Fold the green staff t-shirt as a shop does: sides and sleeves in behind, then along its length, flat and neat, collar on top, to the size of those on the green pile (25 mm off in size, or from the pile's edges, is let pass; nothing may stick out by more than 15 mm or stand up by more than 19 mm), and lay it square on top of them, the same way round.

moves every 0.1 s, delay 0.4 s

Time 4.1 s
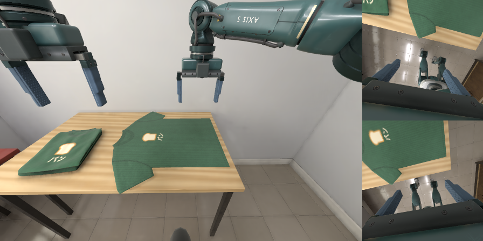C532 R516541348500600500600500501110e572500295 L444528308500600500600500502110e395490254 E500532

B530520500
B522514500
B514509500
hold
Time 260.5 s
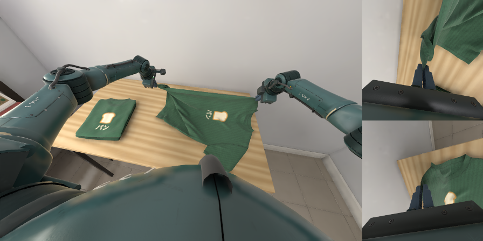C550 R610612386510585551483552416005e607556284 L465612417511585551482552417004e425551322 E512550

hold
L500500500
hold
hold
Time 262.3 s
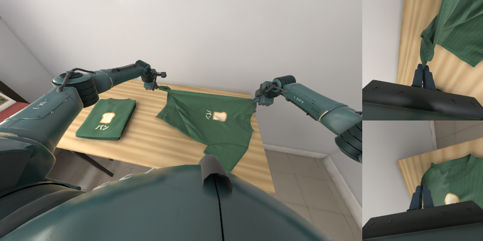C549 R611616388511584553483554418005e605558285 L465616419511584553483554418004e428552323 E512550

R500524500e500523500 L500524501e500523500
R500522500e500522500 L499522500e499522500
R500521500e500522500 L499522500e499522500
R501521500e501522499 L499521500e499522500
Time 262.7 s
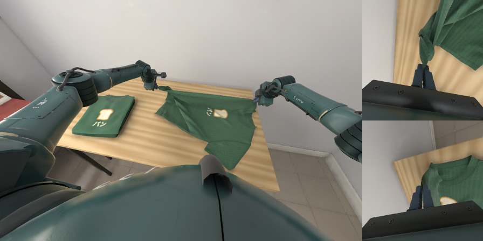C549 R611617388511584553483554418005e605558285 L465617419512584553483554418004e428553323 E512550

R500521500e501522499 L500521500e499521500
R500518500e502520499 L500518500e498519500
R500512500e502515499 L500511500e497514500
Re501506499
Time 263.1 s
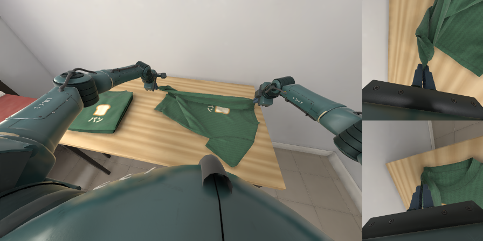C550 R611618388511584553483554418005e605558285 L465618419512584553483554418004e428553323 E512550

L500500500
hold
hold
hold
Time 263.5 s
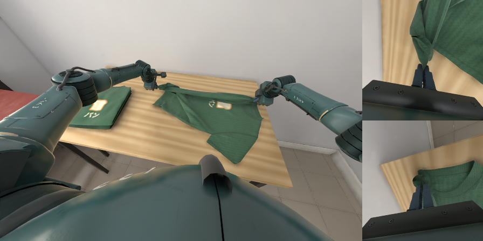C550 R611616388511584553483554418005e605558285 L465616419511584553483554418004e427552323 E512550

hold
B504500500
B516500500
B532500500
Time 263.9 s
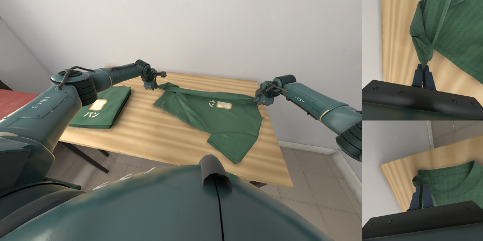C550 R611616388511584553483554418005e605558285 L465616419511584553483554418004e428552323 E512550

B545500500
L500503502500500500500 B551500500
B547500500
B536500500
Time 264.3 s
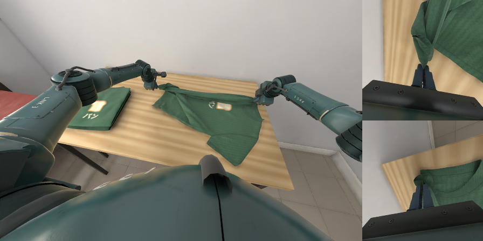C549 R611615388511584554483555418005e605558284 L465616419512584554483555418004e427552322 E512550

B521500500
L499498499
hold
hold
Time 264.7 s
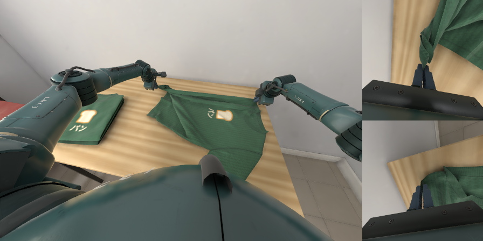C550 R611616388511584553483554418005e605558284 L465617418512584553483555418004e427552322 E512550

hold
hold
hold
hold
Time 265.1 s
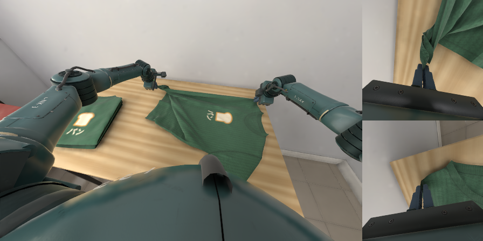C549 R611616388511584553483554418005e605558285 L465616419512584553483555418004e428552323 E512550

R500501500500500500503 L500501500500500500504
R499502500500500500507 L501503500500500500508
R499503500 L502503500
R498503501500500500506 L502503500500500500506
R499503501 L501503500
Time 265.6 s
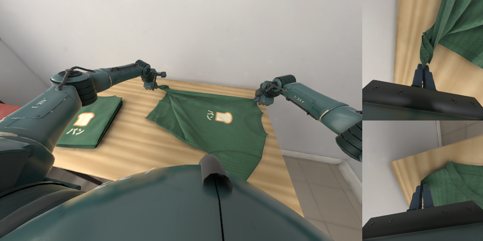C549 R611616388511584553483554418005e605558285 L465616419512584553483555418004e427552323 E512550

R499503500500500500506 L502503499500500500506
R499503500 L502502499
R499503500500500500506 L501503500500500500506
R499503500 L501503500
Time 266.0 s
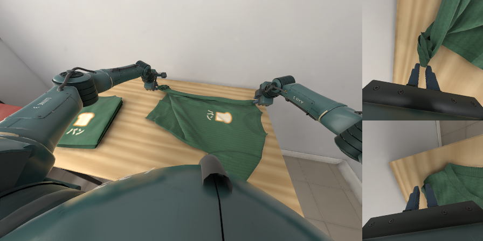C550 R610617388511584553483554418018e605558285 L465617419512584553483555418018e428552323 E512550

R499503500 L501503500
hold
hold
hold
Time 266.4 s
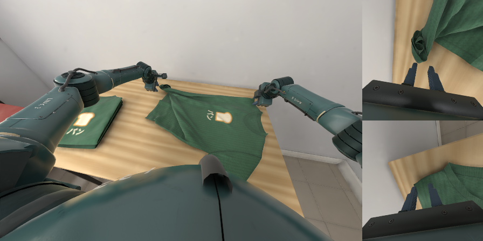C549 R610618388511584553483554418029e604559285 L466618419512584553483555418028e429553323 E512550

hold
hold
hold
R500500499
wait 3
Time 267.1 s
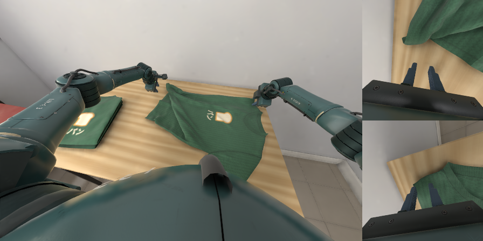C550 R610619388511584553483554418030e604559285 L466619419512584553483555418030e429553323 E512550

R500493499500500500503 L500496500
R501486498500500500506 L499492500500500500504
R501480496 L498488499
R500477495500500500506 L498486499500500500503
R500475493 L499484498
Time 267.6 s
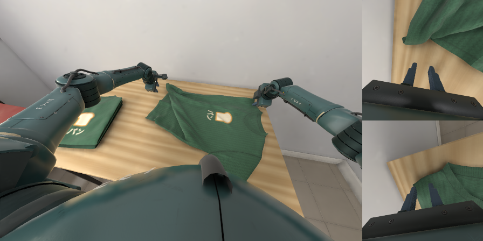C550 R610619388511584553483554418030e604559285 L466619419512584553483555418030e429553323 E512550

R500477491499500500504 L498483497500500500504
R499483488498500501500 L498483496
R497490485495500501503 L498483496500500500504
R496494482492500501500 L499486494499500500500
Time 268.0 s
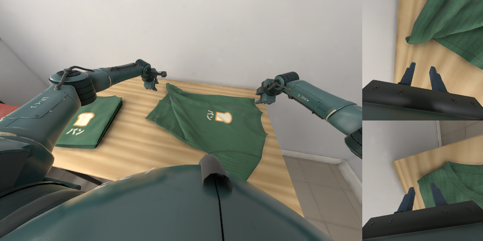C550 R610611386511584553483554418042e608555283 L466614418512584554483555418037e427551323 E512550

R495496479491499502500 L499488493498500500504
R495498474490499502500 L499491490493500501500
R494498470489500502505 L500492487489500502503
R493498467489500503500 L501493483487500502500
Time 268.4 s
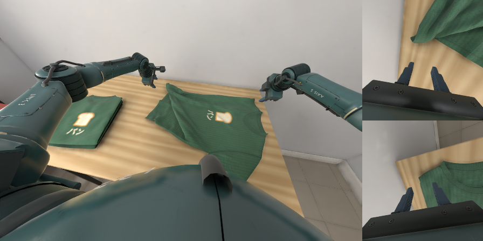C550 R610604382510585551482552417049e613552279 L465608417511584554483555418045e422547322 E512550

R492497465489500503503 L501494480486500502504
R491498463489500502500 L502494479487500502500e505489502
R490499461490500502500 L503494478487500502500
R490499459490500502500 L502496477487500502500
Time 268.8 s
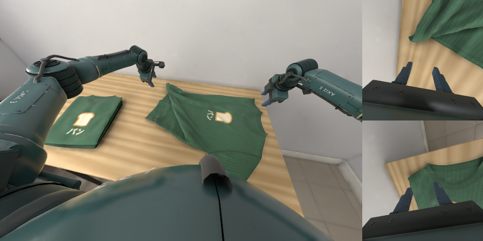C549 R607602370508593537481538409054e617549276 L464602412510588546482547413052e421544322 E512550

R490499459490500502504 L503497477488500502505
R490499462491500502500 L504498477490500502500
R491500464492500502500 L504498478490500502500
R492500466493500502500 L503498480491500502500
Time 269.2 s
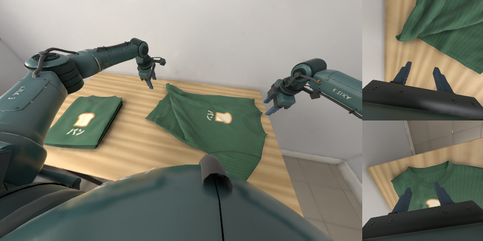C550 R603601354504597522480522405057e622548270 L464600403506596527481527406056e423541323 E512550

R492500469493500502503 L503499482492500501503
R493500474494500501500 L502500485494500501500
R494500480496500501500 L502500488495500501500
R497501488 L501500493
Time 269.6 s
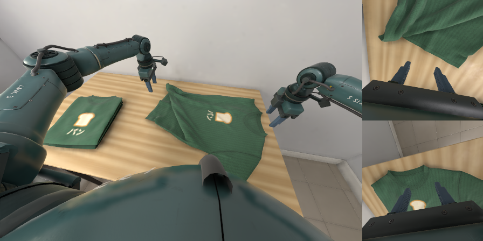C550 R599601338502599510480511403061e627547262 L465599394503599513480513403061e424539323 E512550

R499501497499500500500
hold
hold
hold
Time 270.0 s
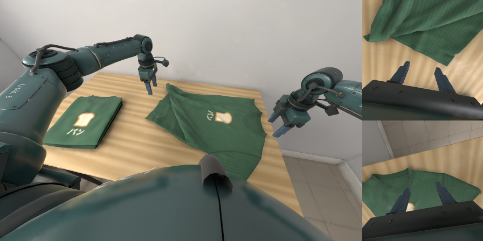C550 R596601326500600502480502402064e629547257 L466599387501600502480502402064e423539323 E512550

hold
R500502500 L502503500500501500500
R499505500 L503507500500502500500
R499508500 L503509499500502500500
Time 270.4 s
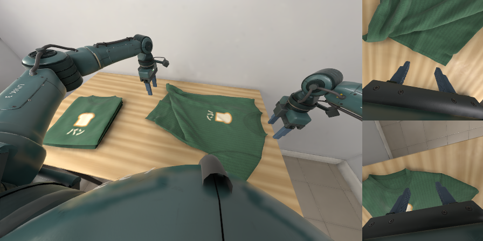C550 R596601324500600500480500402064e629547257 L466599386501600500480500402064e423539323 E512550

R498509501 L503510499500503500500
R498510501500501500500 L504512499500503500500
R498511501 L505513499500503500500
R498512501 L505514499500504500500
R498512501500501500500 L504514499500504500500
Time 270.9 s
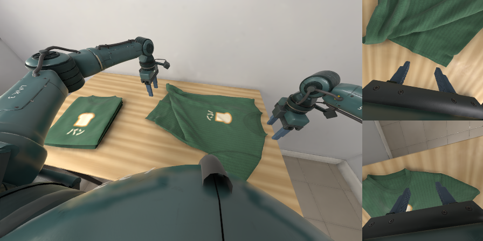C550 R595603324500600500480500402064e629548257 L467601385501600500478500403064e424540323 E512550

R498513501 L504515499500504500500e504502501
R498514501 L505515499500505500500e505504501
R498514501 L505514499500505500500e505507501
R498513501500501500500 L504515499500505500500
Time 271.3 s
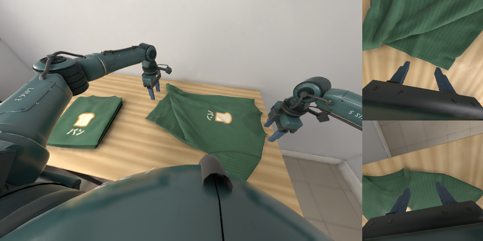C550 R594608324500600500479500402064e629550258 L470607385501600500472500404064e425543323 E512550

R498513500 L503515499500505500500
R499512500 L503513500501505500500
R500511501500501500500 L502513500501505500500
R500511501 L501512500500504500500
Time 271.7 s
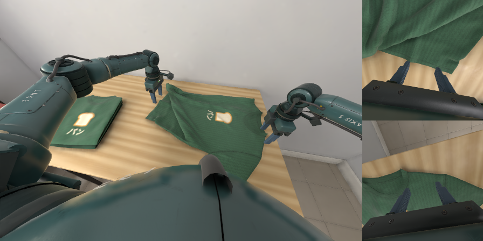C550 R593614325500600500478500402064e628552259 L472613384501600500466500406064e427545324 E512550

R500511500 L500511500500502500500
R500510500 L500510499
R499508500 L500509500
R499508500 L500508500
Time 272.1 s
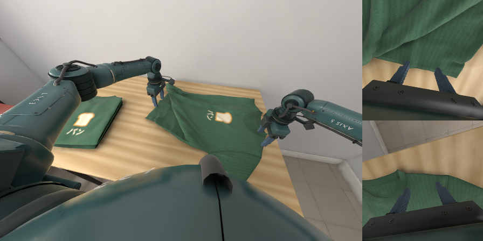C549 R593619325500600500477500403064e627554259 L473619384501600500458501409064e429548324 E512550

R500507500 L500507500
R501506500 L500506500
R500505500 L500505500
R500504500 L500504500
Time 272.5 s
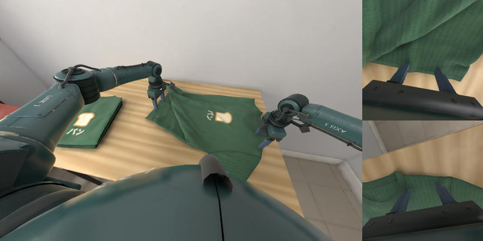C549 R593623325500600500477500403064e627556260 L473624384501600500457501410064e430551323 E512550

R500503500 L500503500
R500502500 L500502500
R500502500
R500501500
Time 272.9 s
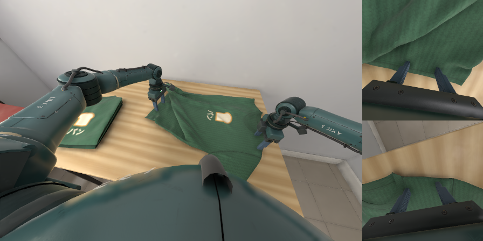C550 R593626325500600500477500403064e626557260 L473627384501600500457501410064e431552323 E512550

hold
hold
R500501500500500500495 L499502500499500501495
R500501500500500500490 L499503500499500501490
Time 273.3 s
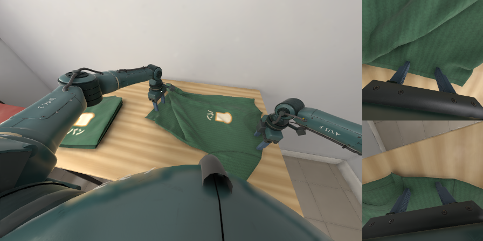C549 R593627325500600500477500403064e626557260 L473627384501600501457501410064e431553323 E512550

R500501500500500500490
hold
hold
R500501500500500500497 L499503499499500500497
hold
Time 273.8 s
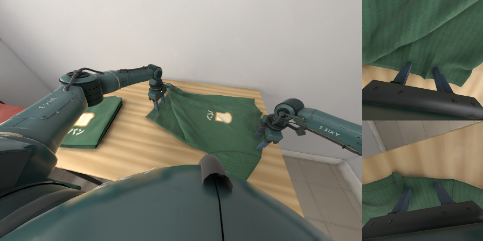C549 R593628325500600500477500403055e626557260 L473627385501600501457501410054e431553324 E512550

hold
hold
R500500500500500500496 L499503498499500501496
hold
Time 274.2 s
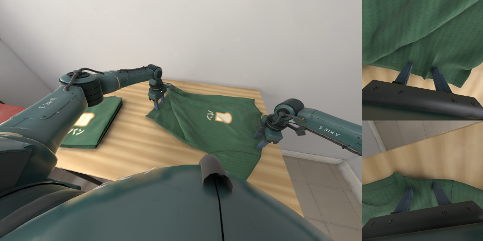C549 R593628325500600500477500403051e626557260 L473627385501600501457501410051e431553324 E512550

L499503499
hold
hold
R500501500500500500496 L499503499499500500496
hold
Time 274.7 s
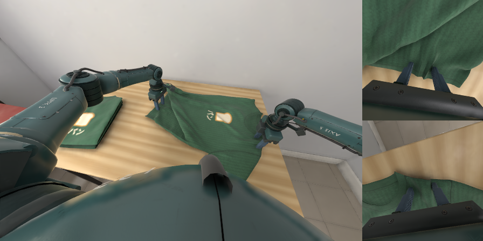C549 R593628325500600500477500403047e626557260 L473627385501600501457501410047e431553324 E512550

hold
hold
R500500500499500500496 L499503499499500501496
hold
hold
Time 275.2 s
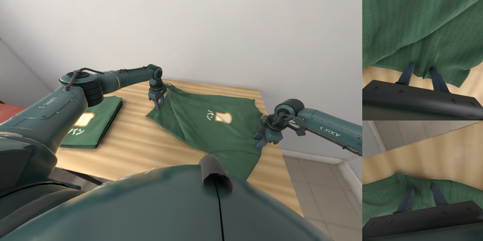C549 R593628325500600500477500403043e626557260 L473627385501600501457501410044e431553324 E512550

hold
R500501501500500500496 L499503498499500500496
hold
hold
hold
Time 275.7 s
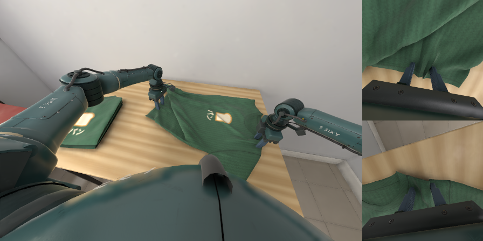C549 R593628325500600500477500403039e626557260 L473627385501600501457501410040e432553324 E512550

R500500500500500500496 L498503499499500501495
hold
hold
hold
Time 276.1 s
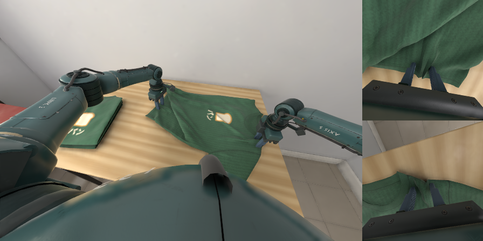C549 R593628325500600500477500403035e626557260 L473627384501600501456501410036e431553324 E512550

R500501500500500500496 L499503499500500500496
hold
hold
hold
R500500500500500500496 L499503499499500501496
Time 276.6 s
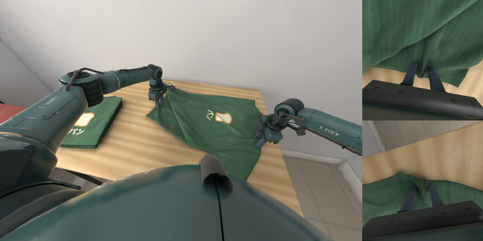C549 R593628325500600500477500403031e626557260 L473627385501600501456501410031e431553324 E512550

hold
hold
hold
R500501501500500500496 L499503499499500500496
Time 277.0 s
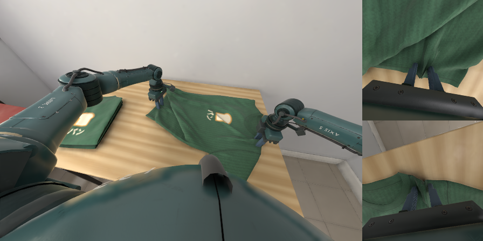C549 R593628325500600500477500403027e626557260 L473627384501600501456502410027e431553323 E512550

hold
hold
R500500500
R500500500500500500496 L499503499499500500496
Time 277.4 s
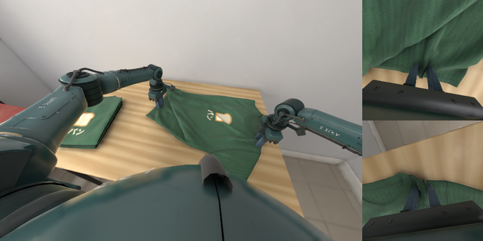C549 R593628325500600500477500403023e626557260 L473627385501600501456501410024e431553324 E512550

hold
hold
hold
R500501500500500500496 L498503499499499501495
hold
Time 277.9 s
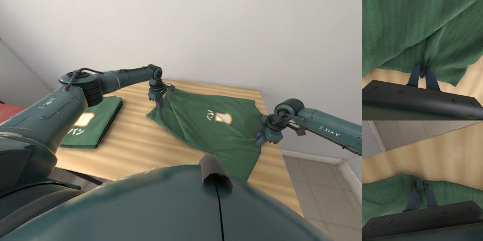C549 R593628325500600500477500403016e626557260 L473627385501600501456501410016e431553323 E512550

hold
hold
R500500500500500500494 L499503499500500500494
R500500500500500500494 L499503499500500500494
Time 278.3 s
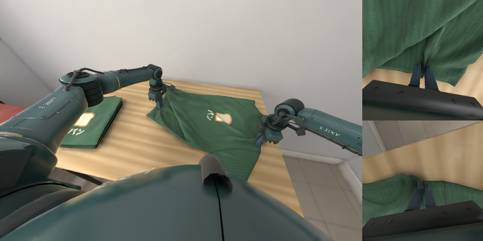C549 R593628325500600500477500403012e626557260 L473627385501600500457501410011e431553324 E512550

hold
hold
hold
L499503499499500501490
hold
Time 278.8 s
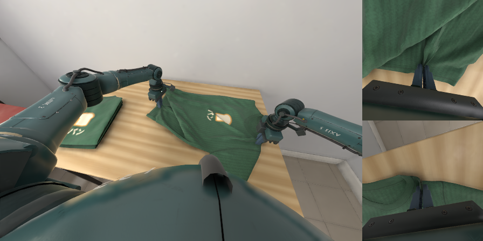C549 R593628325500600500477500403004e626557260 L473627384501600501457501410004e431553323 E512550

hold
hold
hold
hold
hold
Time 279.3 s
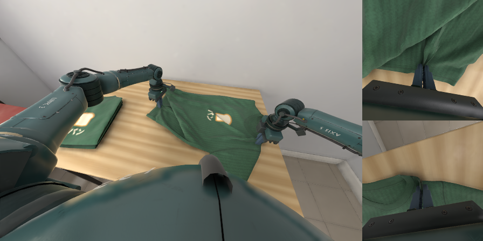C549 R593628325500600500477500403004e626557260 L473627384501600501457501410004e431553324 E512550

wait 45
R500497500 L499499499
R500493500 L499494498
R500489500 L498488498500499500500
R500487500 L499485498
R500485501 L499483498500499500500e493488500
R501484501 L498481497499498500500e493487500
R501482500 L498479496e491488499
R500480500e502489501 L498478495500498499500
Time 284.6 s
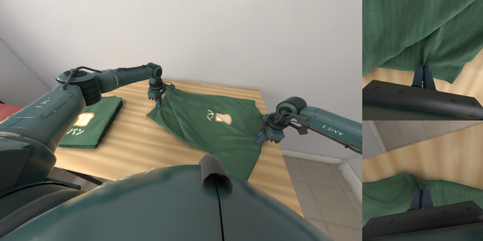C550 R593625325500600500477500403004e627556259 L473624384500600500457501410004e430551323 E512550

R500479500 L497477495
R501478500 L497475495500498500500
R501478500499500500500 L496475493499498500500
R501476501 L495474493499497500500
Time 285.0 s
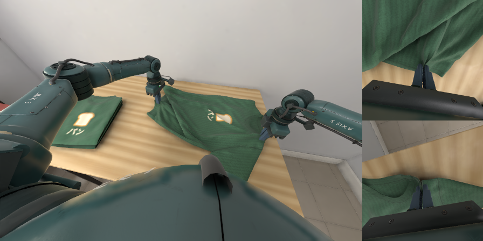C550 R593619325500600500477500403004e627554259 L472617383500600500459500409004e426546323 E512550

R500474501 L494474492500497500500
R500474501 L494474491500497500500
R501474501500499500500 L493474490500497500500
R501474501 L491474489499497500500
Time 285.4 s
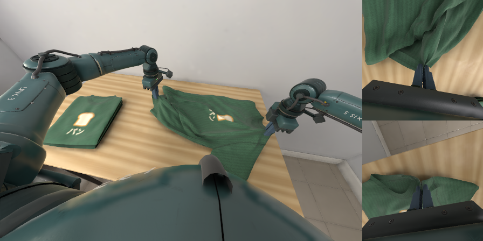C550 R593608325500600500477500403004e628549259 L470605380501600500461500408004e421541322 E512550

R501474501 L490474489499496500500
R501474502 L489475488500496500500
R501475501500499500500 L488476487500497500500e485487491
R501475501 L488477487499497499500
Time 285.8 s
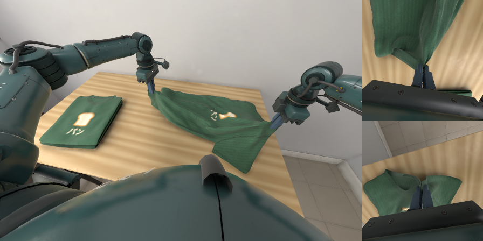C550 R593596326500600500477500403004e628545259 L467593376500600501466501406004e415536320 E512550

R501476502 L488478487499497499500
R501478502 L488479488500497500500
R501479501500499500500 L488481488500497500500
R501480501 L488482488499498500500
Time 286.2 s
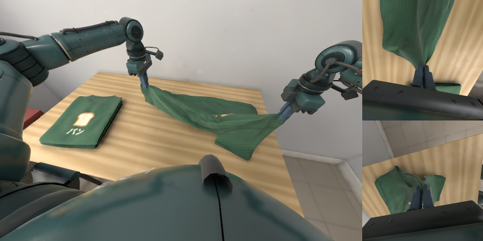C550 R594584326499600500478500402004e628542260 L462582370500600501470501404004e408531316 E512550

R501482502e498489503 L488484488499498500500
R501483502e499487501 L489486489500497500500
R501485501e499488501 L490488490
R500487500e499488500 L491489491500498500500
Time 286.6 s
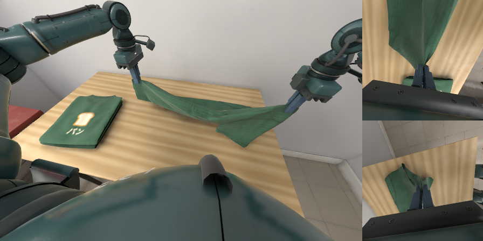C550 R594574327499600500479500402004e627538262 L457573365501600501475501403004e402528311 E512550

R500489501e499490500 L493491493
R501491501500499500500e499492500 L494493494499499500500
R501495500 L497495497
hold
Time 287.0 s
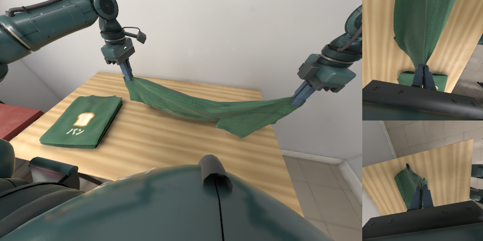C550 R595567327499600500479500402004e627534263 L452567360501600501478501403004e397526308 E512550

L500500500
hold
hold
hold
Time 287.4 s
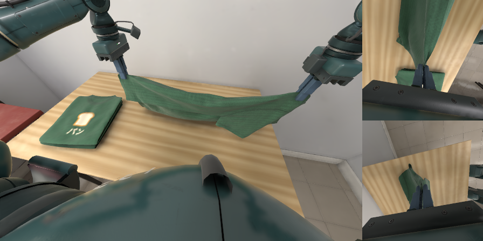C549 R595563328499600500480500402004e626529263 L449563358501600500479500402004e395525306 E512550

B496500500
B485502500
B470504500
B457506500
